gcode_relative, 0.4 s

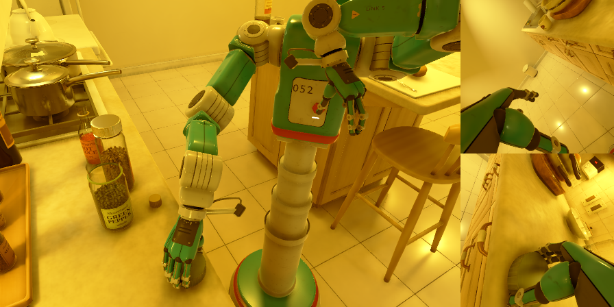R 509 -136 15, 0 0 -100, 100 -2 0, 53, tips 10 -4 82, 14 58 83, 3 60 83, -8 59 80, -19 53 72. L 290 50 209, 0 0 -100, -65 -76 0, 63, tips 10 8 81, 16 -69 82, 4 -70 83, -7 -26 44, -14 -25 40. Camera 777 2 463, -78 -22 -59, -29 96 2

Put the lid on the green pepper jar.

T1 G91 G1 X-0.8 Y-1.7 Z3.5 A0.0 B0.0 C-0.5 S36.9
T1 M100 (thumb) -0.3 0.5 0.1
T1 M100 (index) 0.0 -1.0 -0.5
T1 M100 (middle) -0.2 -1.1 -0.4
T1 M100 (little) 0.8 -1.4 0.0
